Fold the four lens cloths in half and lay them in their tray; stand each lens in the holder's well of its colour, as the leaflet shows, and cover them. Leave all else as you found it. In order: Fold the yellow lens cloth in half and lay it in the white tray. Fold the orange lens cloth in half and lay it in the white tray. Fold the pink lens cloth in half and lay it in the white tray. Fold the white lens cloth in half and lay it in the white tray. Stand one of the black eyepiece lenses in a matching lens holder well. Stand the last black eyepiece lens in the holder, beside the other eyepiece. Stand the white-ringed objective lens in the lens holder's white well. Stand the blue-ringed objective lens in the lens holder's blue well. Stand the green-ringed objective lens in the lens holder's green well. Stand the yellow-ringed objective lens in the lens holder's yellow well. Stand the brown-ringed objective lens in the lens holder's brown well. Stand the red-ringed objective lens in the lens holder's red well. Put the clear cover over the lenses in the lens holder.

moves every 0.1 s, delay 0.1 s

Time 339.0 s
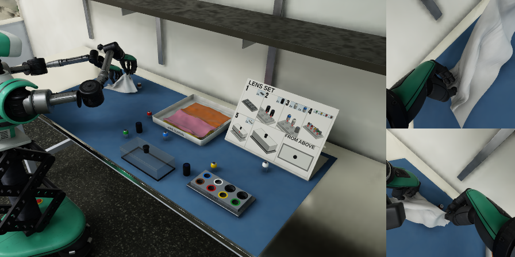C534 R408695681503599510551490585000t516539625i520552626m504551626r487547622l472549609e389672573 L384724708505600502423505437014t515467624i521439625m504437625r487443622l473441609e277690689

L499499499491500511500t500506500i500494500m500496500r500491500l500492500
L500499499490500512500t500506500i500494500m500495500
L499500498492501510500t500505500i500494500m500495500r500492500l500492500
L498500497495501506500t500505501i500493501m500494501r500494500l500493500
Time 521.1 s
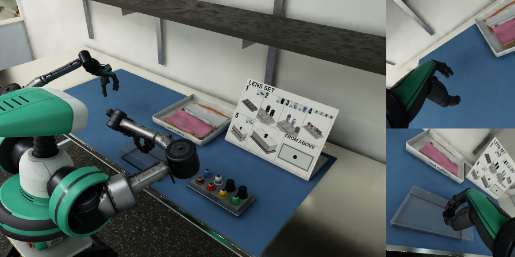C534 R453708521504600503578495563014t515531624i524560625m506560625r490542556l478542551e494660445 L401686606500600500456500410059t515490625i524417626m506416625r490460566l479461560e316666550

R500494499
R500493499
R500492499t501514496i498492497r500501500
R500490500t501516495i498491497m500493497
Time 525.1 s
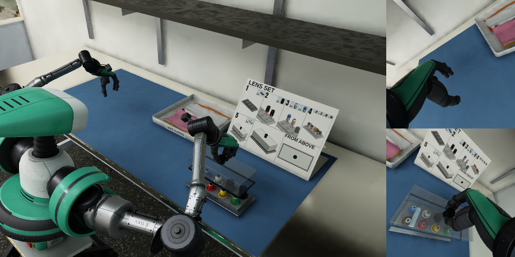C534 R527686477503600503578496563014t515531624i524560625m506560625r490543556l478542550e497669381 L401686606500600500456500410059t515490625i524417626m506416625r490460566l479461560e316666550

R499501500
R499504500
R500506500
R500508500
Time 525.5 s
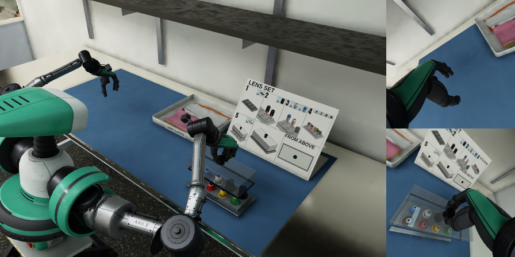C534 R527688477503600503578496563014t515531624i524560625m506560625r490543556l478542550e497670381 L401686606500600500456500410059t515490625i524417626m506416625r490460566l479461560e316666550

R500509500501499499500
R499510500
R499511499
R499511499
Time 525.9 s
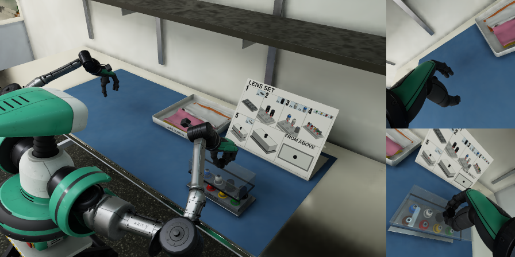C534 R527692477504600503577495563014t515531624i524560625m506560625r490543556l478542550e496671379 L401686606500600500456500410059t515490625i524417626m506416625r490460566l479461560e316666550

R500511500
R500511500
R499510500
R499508499
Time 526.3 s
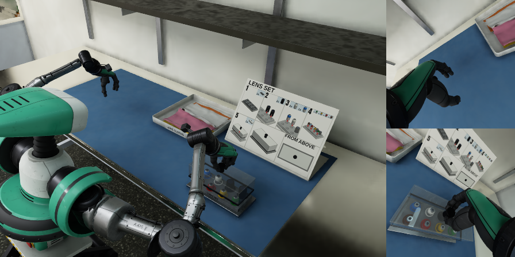C534 R527697477504600503577495563014t515531624i524560625m506560625r490543556l478542550e495672378 L401686606500600500456500410059t515490625i524417626m506416625r490460566l479461560e316666550

R500506500
R500505500
R499503500
hold
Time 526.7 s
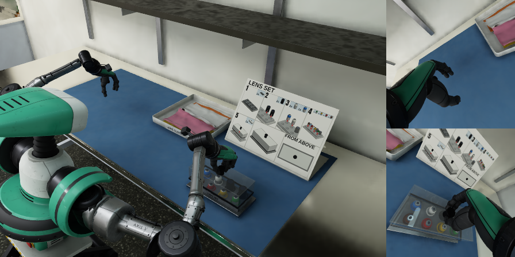C534 R527700477504600503577495564014t515531624i524560625m506560625r490543556l478542550e495673377 L401686606500600500456500410059t515490625i524417626m506416625r490460566l479461560e316666550

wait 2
R501500499
R502502499
R501503499
R500503500
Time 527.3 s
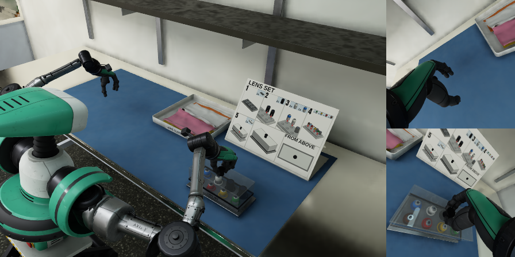C534 R528701477504600503577495563014t515531624i524560625m506560625r490543556l478542550e495673377 L401686606500600500456500410059t515490625i524417626m506416625r490460566l479461560e316666550

R499503500
R500504500
R500504500
R500503500
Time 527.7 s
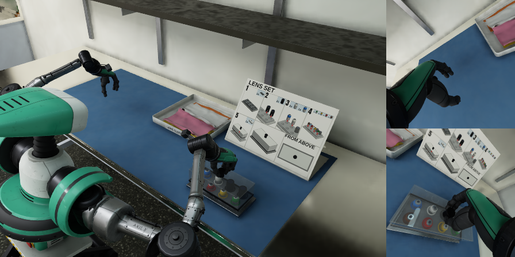C534 R528703477504600503577495564014t515531624i524560625m506560625r490543556l478542550e495673377 L401686606500600500456500410059t515490625i524417626m506416625r490460566l479461560e316666550

hold
hold
hold
R499501499
R499503499
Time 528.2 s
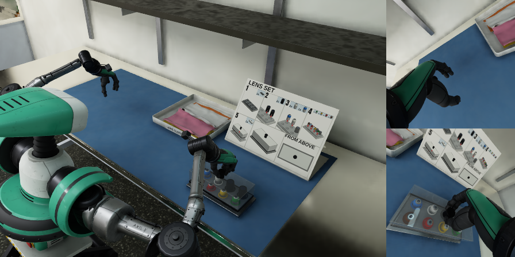C534 R527704477504600503577495563014t515531624i524560625m506560625r490543556l478542550e495673377 L401686606500600500456500410059t515490625i524417626m506416625r490460566l479461560e316666550

R499504500
R500503500
R500503500
R500503500
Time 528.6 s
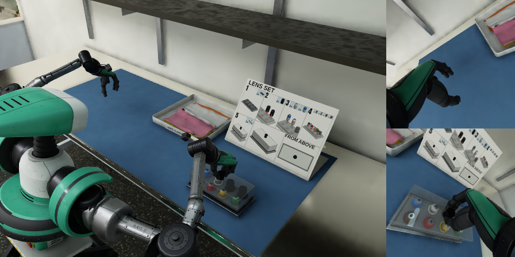C534 R528706477504600503577495564014t515531624i524560625m506560625r490543556l478542550e495673376 L401686606500600500456500410059t515490625i524417626m506416625r490460566l479461560e316666550

R499502500
R499502500
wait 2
R500500500t501509497i499494498m500495498
R500498500t500499500i500500501m500499500
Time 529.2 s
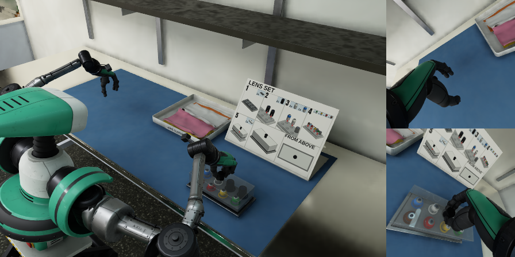C534 R527706477504600504577495563014t515531624i524560625m506560625r490543556l478542550e495674376 L401686606500600500456500410059t515490625i524417626m506416625r490460566l479461560e316666550

Ri500501500m500501500
R499498499t500499500i500502500m500502500
Rt500499500i500502500m500503500
Rt500498500i500503500m500503500
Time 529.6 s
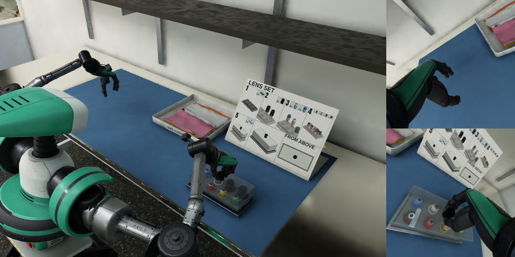C534 R527706477504600503577495564018t515529624i524563626m506562625r490543556l478542550e495674376 L401686606500600500456500410059t515490625i524417626m506416625r490460566l479461560e316666550

R500499500t500492500i500510499m500510500r500498503l500499503
Rt500491500i500511499m500511500r500497504
Rr500498507l501498506
Rl501499503
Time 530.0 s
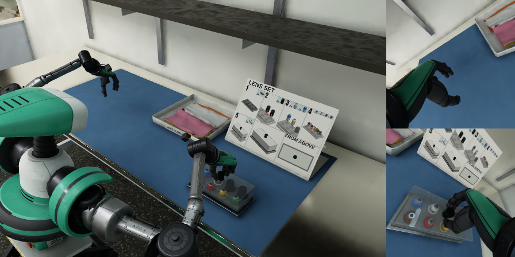C534 R527705477504600503577495564036t515521624i524573625m506573625r490541559l478541553e495674376 L401686606500600500456500410059t515490625i524417626m506416625r490460566l479461560e316666550

Rr500500504
Rr500500502l500500502
Rt500500501r500500502
Rr500500502
Rl500500502
hold
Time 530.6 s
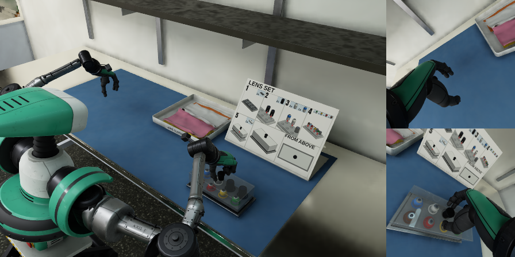C534 R527705477504600503577495564040t515520625i524575625m506574625r490540566l478539559e495674376 L401686606500600500456500410059t515490625i524417626m506416625r490460566l479461560e316666550

hold
R500496500
R500493500t500499500
R500489500
R500486500m500501500
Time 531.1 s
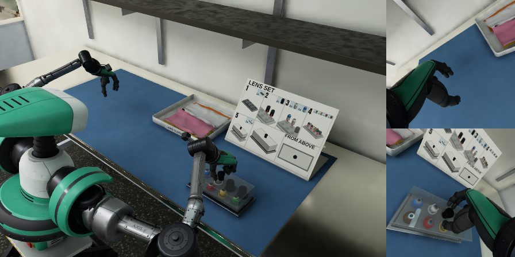C534 R527704477504600503577495564040t515519625i524575625m506574625r490540566l478539559e495673377 L401686606500600500456500410059t515490625i524417626m506416625r490460566l479461560e316666550

R500483500
R500480499t500498500i500502501m500502500
R502477497
R506473493500502500500t500498500i500502500m500502500
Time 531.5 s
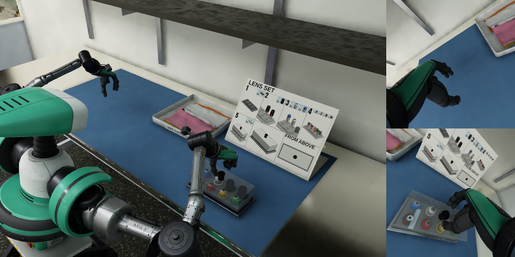C534 R528697477504600503577495563043t515518625i524576626m506576625r490540566l478539559e495672378 L401686606500600500456500410059t515490625i524417626m506416625r490460566l479461560e316666550

R513470486500505500500t500497500i500502500m500503500
R520470479499508501500t500498500m500502500e500493499
R525473474499509501500t500496500i500503500m500503500e498494498
R528477472499509501500t500498500m500501500e498496497
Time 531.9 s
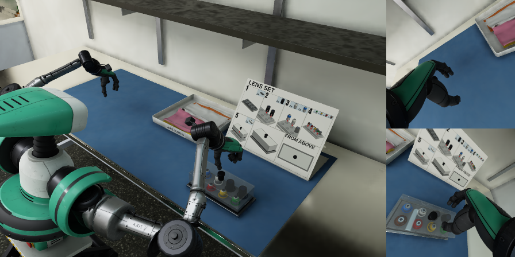C534 R534685471503600503582496557048t515515625i524578626m506579625r490540566l478539559e495670378 L401686606500600500456500410059t515490625i524417626m506416625r490460566l479461560e316665550

R531481468499510501500t500497500i500503500m500503500e497500496
R533482466499510501500e497500496
R534485464499509501500t500497500i500503500m500503500e497500496 L500499500
R535488463499508501500e497500497
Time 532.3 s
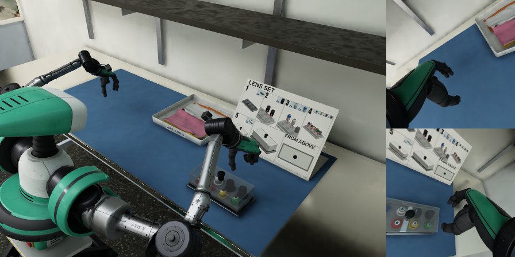C534 R548677456502600501589498545055t515512625i524582626m506582625r490540566l478539559e494669376 L401686606500600500456500410059t515490625i524417626m506416625r490460566l479461560e316665550

R534490464499508501500t500498500m500502500e498500498
R531493466499508501500t500498500i500502500e499499498
R527495471500507500500
R522497477500505500500
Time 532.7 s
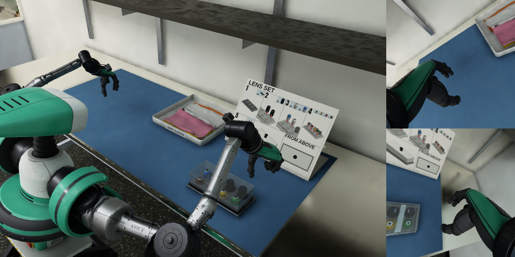C534 R559674444500600500593500536059t515510625i524584626m506584625r490540566l478539559e494669375 L401686606500600500456500410059t515490625i524417626m506416625r490460566l479461560e316665550

R513498486
R505499495499501500500
hold
hold
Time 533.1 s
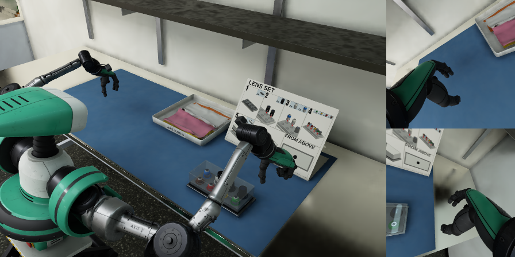C534 R564673439500600500594500533060t515509625i524585626m506584625r490540566l478539559e494669376 L401686606500600500456500410059t515490625i524417626m506416625r490460566l479461560e316665550

hold
hold
hold
hold
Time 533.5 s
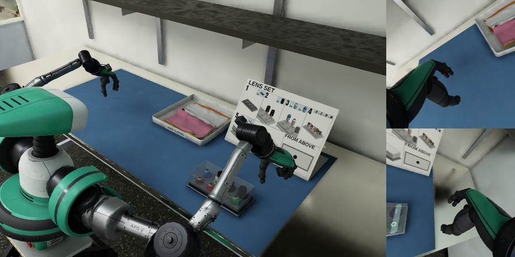C534 R564673439500600500594500533060t515509625i524585626m506584625r490540566l478539559e494669376 L401686606500600500456500410059t515490625i524417626m506416625r490460566l479461560e316665550

hold
hold
hold
hold
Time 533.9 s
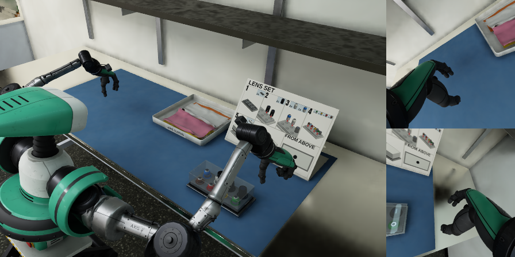C534 R564673439500600500594500533060t515509625i524585626m506584625r490540566l478539559e494669376 L401686606500600500456500410059t515490625i524417626m506416625r490460566l479461560e316665550

hold
hold
hold
hold
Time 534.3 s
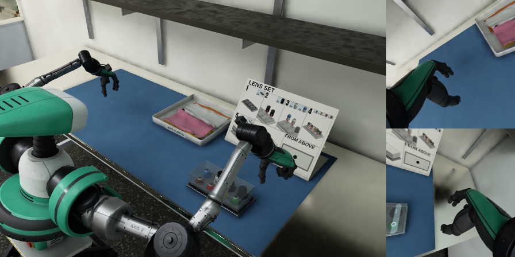C534 R564673439500600500594500533060t515509625i524585626m506584625r490540566l478539559e494669376 L401686606500600500456500410059t515490625i524417626m506416625r490460566l479461560e316665550

done
